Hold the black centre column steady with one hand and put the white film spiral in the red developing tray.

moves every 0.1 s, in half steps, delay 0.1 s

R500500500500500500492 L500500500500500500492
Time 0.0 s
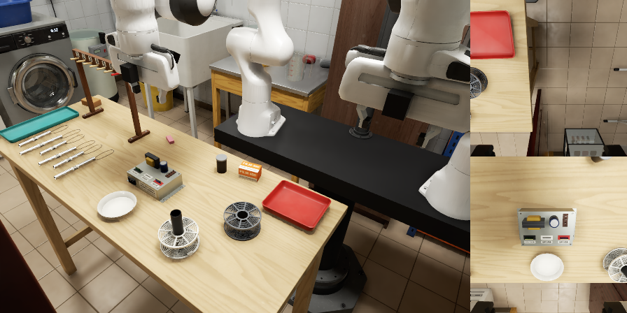C536 R446587433500600500579500439080e515505527 L567573366500600500579500439080e667505431

R500502493501504494500 L489506498504496499500
R501506482503512488500 L474516494512488499500
R499514468506518481500 L453530490517482500500
R503518456507522475500 L436536487522480499495
R501520450507524472492 L422542485524478499500
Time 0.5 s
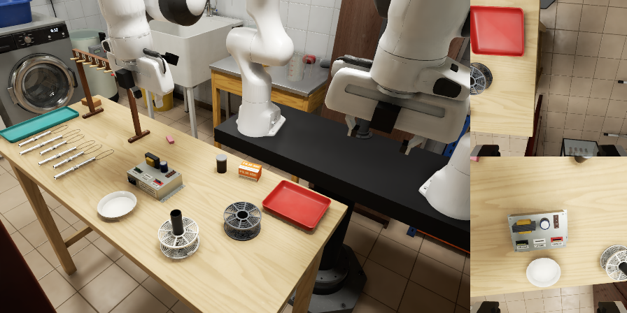C536 R447589427513599502571492430072e509507518 L557578364500599512586506450068e657505422

R502524449507524472500 L421548483524476499500
R503522450507524472492 L423546487523476501500
R502520449506524471500 L423544487524476502500
R502524449506524471494 L422546485526476501500
R503524450507524472500 L423548487524476499500
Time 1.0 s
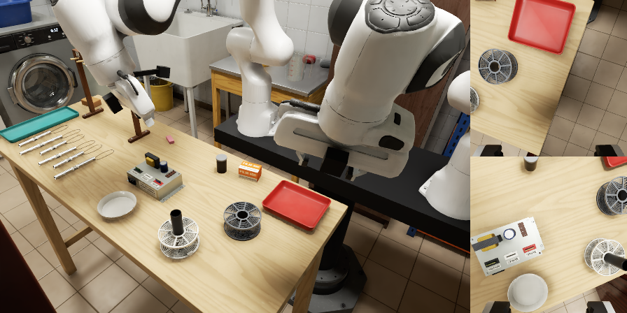C536 R448595413539592503549482415050e497514503 L536591360496594534595514473068e637512405

R503524450506524474500 L423546489523476501500
R503524450506526474500 L423548489524476502500
R506526451506526471500 L425548488524476502500
R507528452506524471500 L425550488523476501500
R509530454506524471500 L424550491523476501500
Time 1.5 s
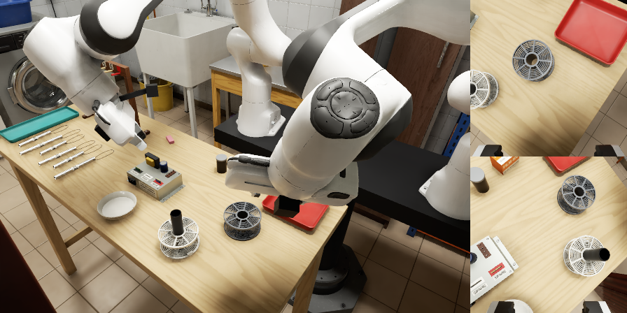C536 R449602399561579496522479405050e487525491 L515604357487585551599516499068e620526392

R509528454506524474500 L425552493524476502500
R509530454506524474500 L427552492524476502500
R510532456504526472500 L426554494524476502500
R510536460506526471500 L426556497526476501500
R513536461506524471500 L430558499526476501500
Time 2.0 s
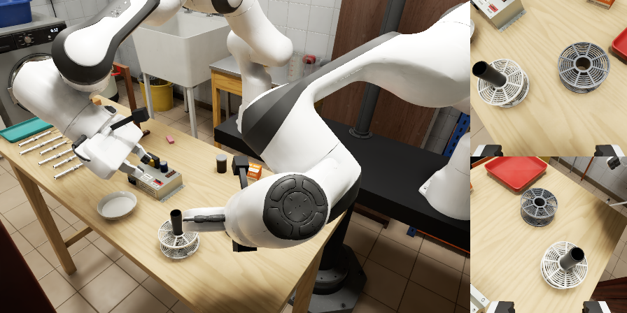C536 R452611387577562484493483402050e479537484 L495618356474572565596513524068e607547382

R514538462506524474500 L431560501524474502500
R516542468506526474500 L433564507523474501500
R518538474506526474500 L444562511523476501500
R517536480507526472500 L457556512524476502500
R515526487505522476500 L468542511521476502500
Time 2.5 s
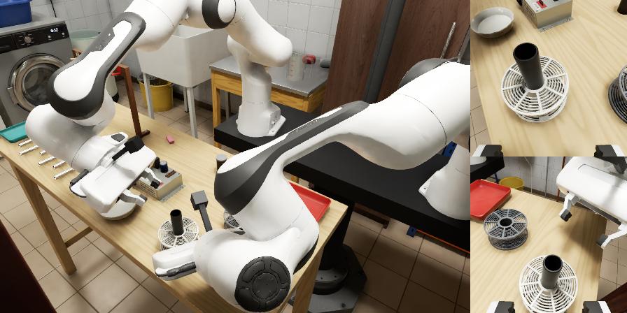C536 R456621378585542469468495405050e475544481 L479635358459557572588504547068e599569378

R510520493503518480500 L478532511518480501500
R505512496502512486500 L489518508511488502500
R502506499501506494500
L500500500
hold
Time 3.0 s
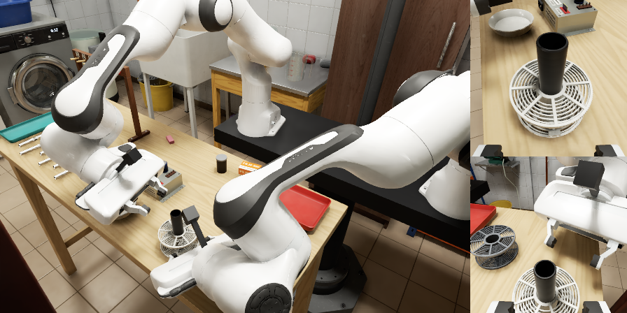C536 R457624377586534461459500409050e473545481 L477640359452550572583500555068e599572378

R500502500500500500492
R506506498 L496508505496500498500
R515510497 L493524515491500494500
R521514495 L489536523489500491500
R524516492500500500496 L489538523486500491500
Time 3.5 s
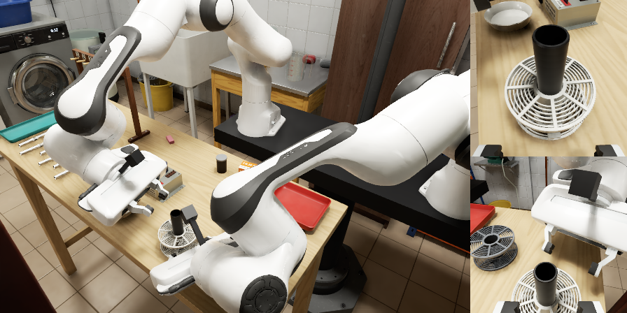C536 R460626377586534461459500409042e474546481 L475644362454556569583500555068e597572380

R527516490 L487530522488500494500
R530512490 L483518527492500496500
R526508491 L482512526
R521506492 L482504526
R516506491 L485502521
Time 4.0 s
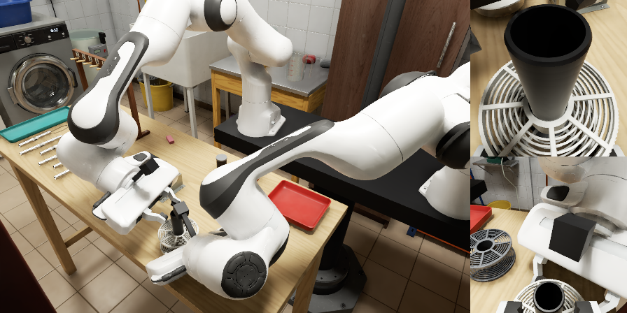C536 R467629374586534461458500409038e476545479 L471649369457561566583500555068e594575384

R512504493 L489500515
R508502497 L494500509
L498500504
hold
R500500500500500500492
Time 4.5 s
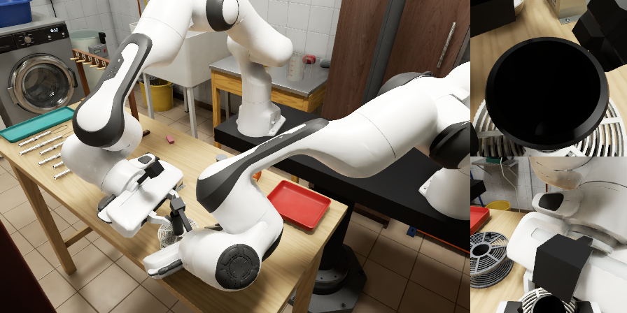C536 R469629373586534461459500409038e477545479 L469649371457561566583500555068e593576385

hold
hold
hold
R500500500500500500492
hold
R500500500500500500492
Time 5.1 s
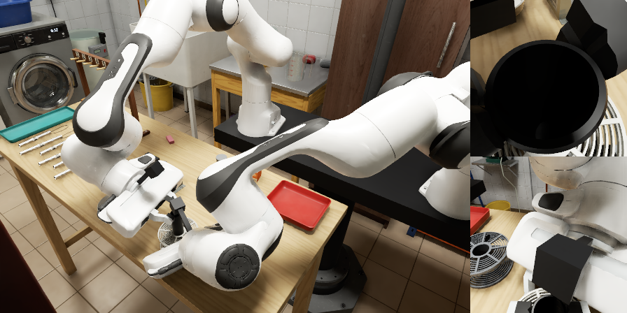C536 R469629373586534461459500409024e477545479 L469649371456561566583500555068e593576385

hold
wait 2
L500492500505500504500
L498484501510500507500
L498478501519500513500
L498474507527500517492
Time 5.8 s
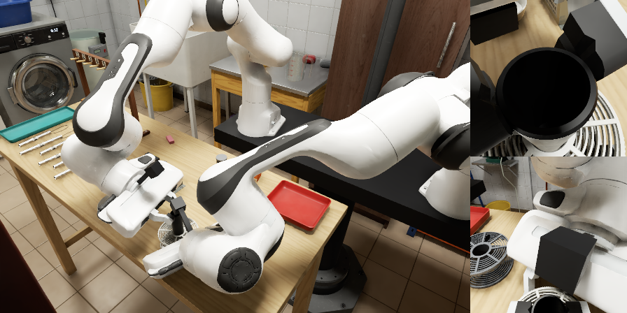C536 R469629373586534461459500409024e477545479 L469647371454556569583500555068e594576383

L498472504531500519500
L498472504531500519500
L498478504525500517500
L498482501519500513492
L498488501510500507500
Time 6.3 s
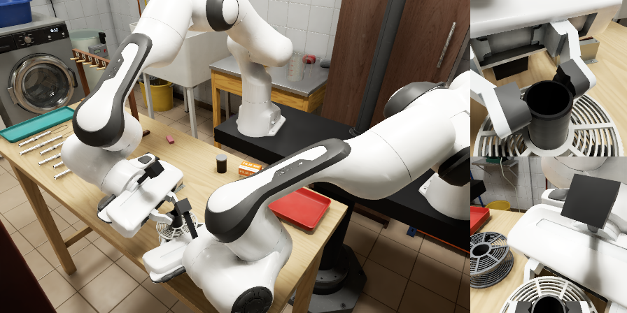C536 R469629373586534461458500409024e477545479 L468640373447528580584500555052e597581379

L500498500504500502492
hold
L500500500500500500492
L500500500
L500500500500500500492
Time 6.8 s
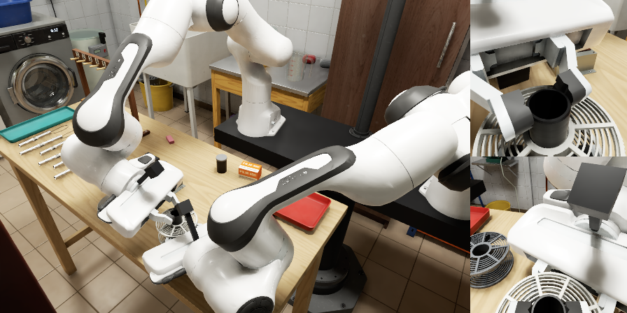C536 R469629373586534461459500409024e477545479 L468639372447526581583500555037e597582379

hold
L500500500500500500492
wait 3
R500500500500500500516
hold
hold
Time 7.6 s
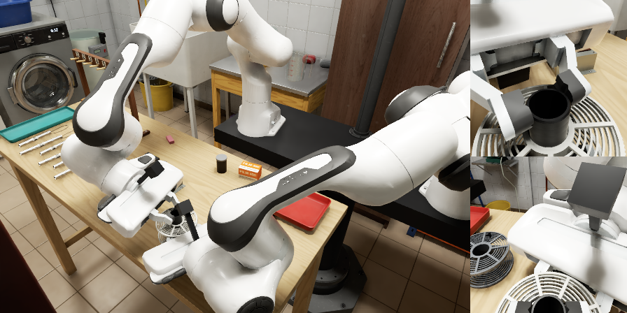C536 R469629373586534461459500409026e477545479 L468639372447526581583500555032e597582379

hold
hold
hold
R489500505
R469498515499500498500
R449500522496500495500 L500498500
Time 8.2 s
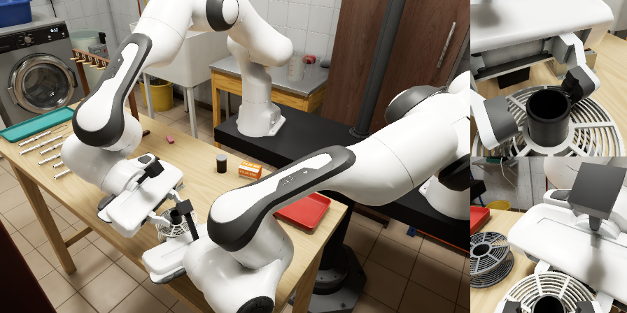C536 R467629374586534461459500409040e475546480 L468639372447526581583500555032e597582379

R440506526496500491500 L500494500
R451518521495500486500 L500480500
R472534513493500483500 L500462500
R497540502493500483500 L500448500
R509538496495500486500 L500446500
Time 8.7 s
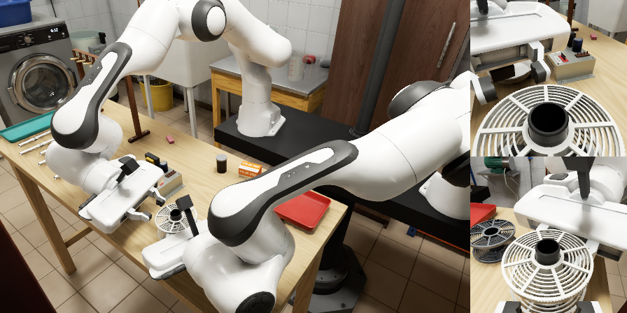C536 R456634379589523460459500409040e467556480 L468633372446526581583500555032e598576378

R526524488497500492500 L501456502
R546514479 L500470500500500500500
R554502475 L502484499
R545500480 L500494500
R525500489
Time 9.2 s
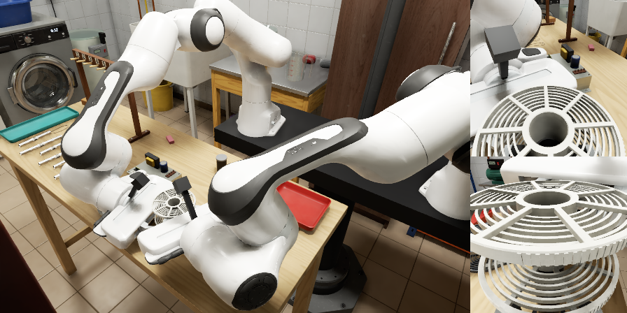C536 R466639375590517459459500409040e469558478 L468625372447526580583500555032e599571378

R511500495
L500500500
R500500500
R500500500500500500492
R500500500
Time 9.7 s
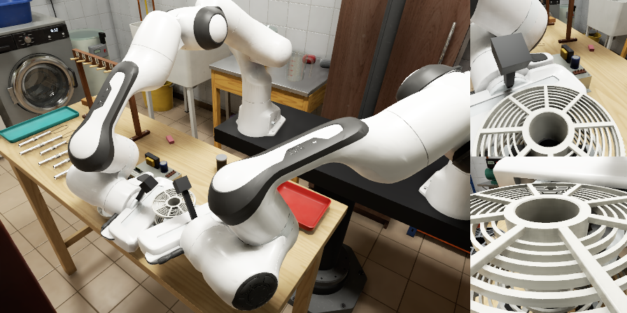C536 R468639373590517459459500409040e470557477 L468625373447526581583500555032e599571378

hold
hold
R500500500500500500492
hold
R500500500500500500492
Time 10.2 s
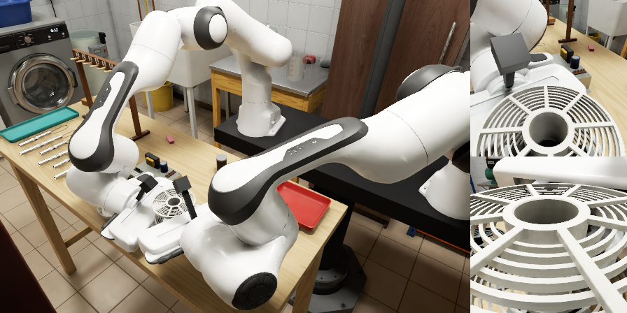C536 R468639373590517459459500409025e470557477 L468625373447526581583500555032e599571378

hold
R500500500500500500492
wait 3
L500492500
L500482500
L500476500
L503478498
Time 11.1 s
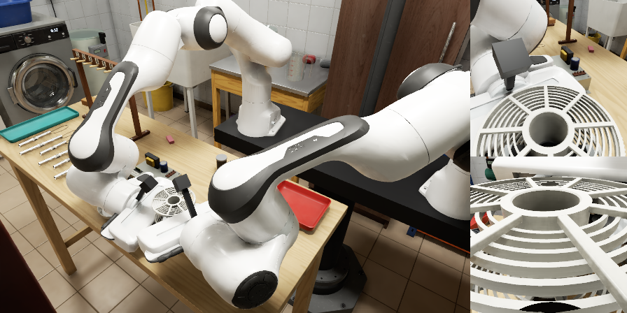C536 R468639374590517459459500409024e470557477 L468622373447526580583500555032e599569378

L516482491498496497500
L534488485495494496500
L557490493494492495500
R500500500 L576496506491490491500
L591496520490490490500
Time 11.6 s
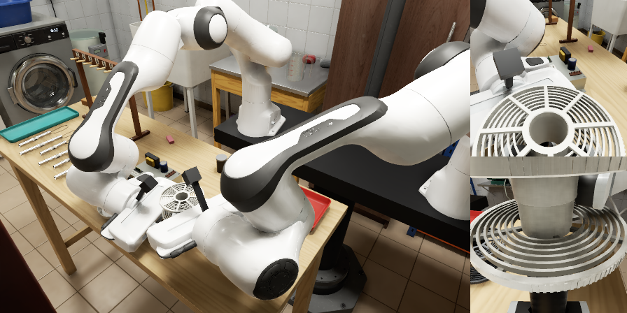C536 R468639373590517459459500409024e470557477 L478619371443530576580499560032e608551377

L600502528490490490500
L602506534491490491500
L601508540493492490500
L598510542492492489500
L598512542492492489500
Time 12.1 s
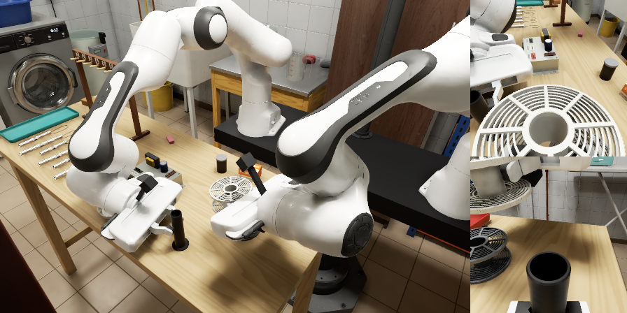C536 R468639373590517460459500409024e470558477 L505620380437540566572499569032e624526386

L596514546491492491500
L594518548491492491500
L593522546493490490500
L590528545493490490500
L581534543493490490500
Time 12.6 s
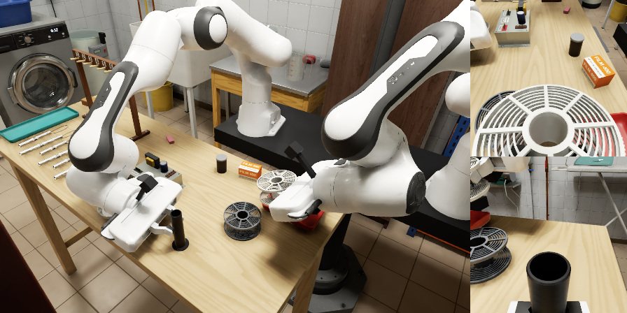C536 R468639374590517459459500409024e470558477 L531625391434550556564499577032e636513401

L567538538494492492500
L544540527495494494500
L526538516495494494500
L510522507
L502506503
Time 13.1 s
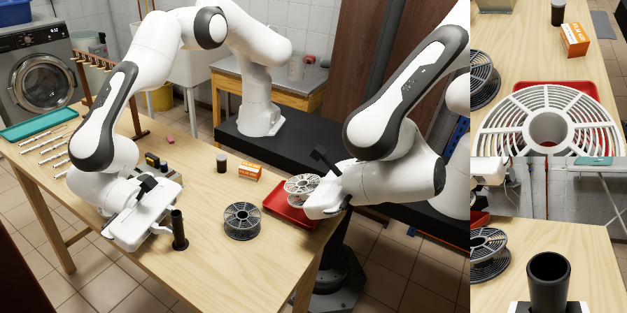C536 R468639373590517459459500409024e470557477 L545635399433557548558500581032e637511405

hold
hold
hold
hold
L490504517
L481512531
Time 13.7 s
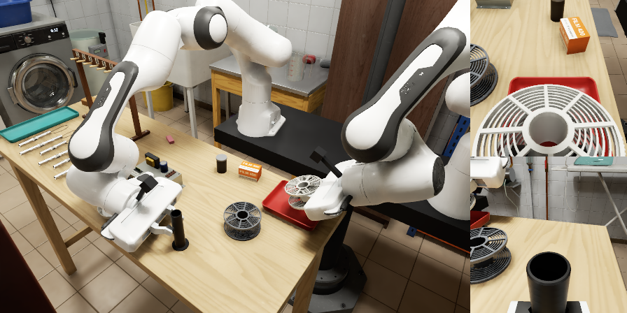C536 R468639374590518459459500409024e470557477 L544636400433557548558500581032e637512405

L483530525
R500500500 L495542506
L500534500
L500516500500498500524
L500506500
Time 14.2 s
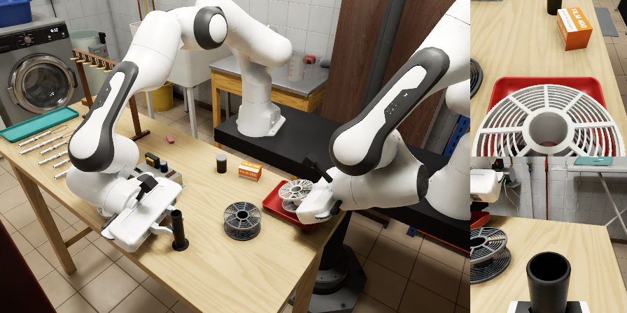C536 R468639374590517459459500409024e470557477 L542643403433557548558500582032e631516399

hold
hold
hold
hold
L502500499499500498510
